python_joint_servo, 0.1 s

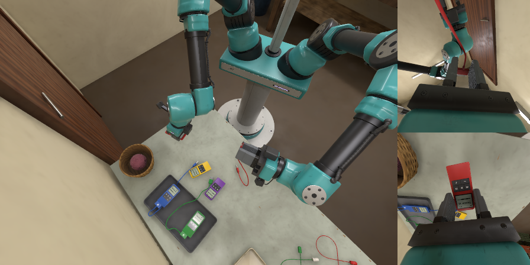R joints -12 44 101 -40 45 135, 665 -175 102, 6 -12 -99, -100 4 -6, 39. L joints 2 47 78 72 80 25, 677 80 240, 0 -100 -1, 86 0 51, 25. Camera 913 72 805, -37 -23 -90, -48 88 -3
right.servo_j([-0.212, 0.767, 1.761, -0.697, 0.790, 2.357])
right.gripper.move(0.039)
left.servo_j([0.034, 0.826, 1.364, 1.260, 1.392, 0.443])
left.gripper.move(0.025)

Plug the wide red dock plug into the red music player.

right.servo_j([-0.226, 0.695, 1.778, -0.530, 0.709, 2.187])
right.gripper.move(0.029)
left.gripper.move(0.015)
